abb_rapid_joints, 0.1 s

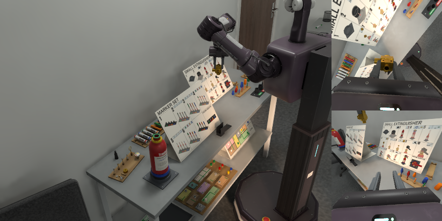R joints 76 98 -122 125 2 26 -130, 381 -203 163, 47 81 -34, 87 -50 0, 34. L joints 137 32 -120 110 -74 35 118, 443 132 328, 0 0 -100, -70 -71 0, 32. Torso joints 725. Base. Camera -753 1252 1084, 72 -44 -54, -56 -83 -7
T_ROB_R: MoveAbsJ [76.0,97.8,-122.1,125.4,2.4,26.1,-130.3], vmax, fine, tool0;
T_ROB_R: g_MoveTo 34.3;
T_ROB_L: MoveAbsJ [136.8,31.7,-120.0,110.2,-73.8,35.4,118.3], vmax, fine, tool0;
T_ROB_L: g_MoveTo 31.6;
Set_torso [724.6];
Set_base [0.0,0.0,0.0];

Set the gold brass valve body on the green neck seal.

T_ROB_R: MoveAbsJ [76.0,97.9,-122.1,125.0,2.3,26.6,-130.2], vmax, fine, tool0;
T_ROB_L: MoveAbsJ [136.7,31.0,-119.7,109.8,-73.9,35.6,118.7], vmax, fine, tool0;
T_ROB_L: g_MoveTo 0.5;
Set_base [-14.1,53.6,1.9];
